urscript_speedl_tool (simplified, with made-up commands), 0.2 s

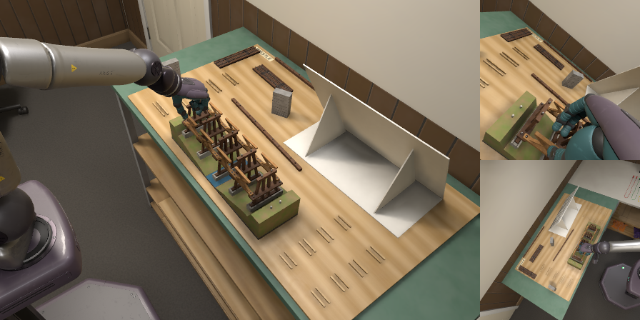R -134 688 792, -3 100 5, 76 -1 65, 20, tips 15 29 125, 22 65 125, 4 65 125, -10 40 66, -21 39 59. Base. Camera 861, 0 74 67, 100 0 0

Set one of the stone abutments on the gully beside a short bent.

speedl(in_tool([0.169, 0.071, -0.052, 0.02, -0.04, 0.09]), a=5)
rq_move(200)
set_thumb([0.000, 0.000, 0.000])
set_index([0.005, 0.000, 0.000])
set_middle([0.008, 0.005, -0.001])
set_ring([0.000, 0.000, 0.000])
set_little([0.000, 0.000, 0.000])
set_base([0.000, 0.000, 0.00])
